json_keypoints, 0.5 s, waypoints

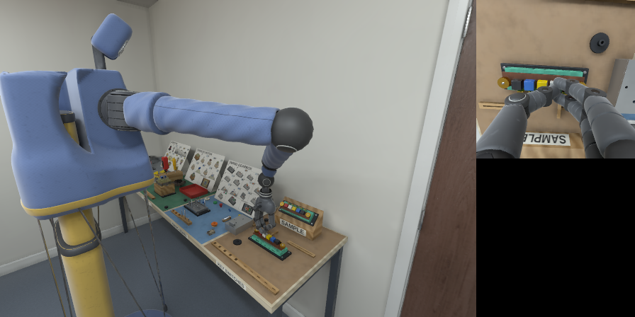R 571 -452 83, 0 0 -100, 1 100 0, 0, tips 0 -3 174, 15 5 177, -15 6 176. Base. Camera -180 -1102 720, 64 72 -26, 75 -67 -1
{"arm": {"points": [570.9, -451.7, 202.6, 570.6, -461.5, 82.5, 570.7, -441.5, 82.6], "thumb": [0.0, -3.0, 174.1], "index": [15.2, 4.9, 177.0], "middle": [-15.2, 5.7, 176.2]}, "base": [0.0, 0.0, 0.000]}

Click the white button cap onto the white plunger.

{"arm": {"points": [569.5, -452.8, 181.1, 569.3, -462.8, 61.1, 569.4, -442.8, 61.1], "thumb": [0.0, 12.6, 165.6], "index": [15.2, -8.8, 170.5], "middle": [-15.2, -6.6, 170.8]}, "base": [-0.3, -0.1, -0.001]}
